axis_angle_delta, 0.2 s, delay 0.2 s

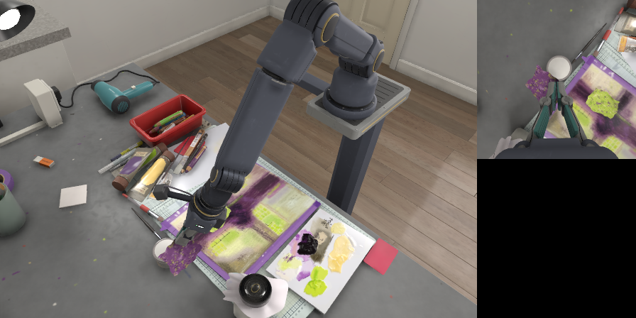R 621 -45 864, 31 -33 -89, -73 -68 0, 1. Camera 853 375 1571, -49 -51 -71, -73 69 0

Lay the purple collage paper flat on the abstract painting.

position: -9.7 1.7 -1.2; rotation: 0.27 0.34 0.90 4.7; gripper: 0.0
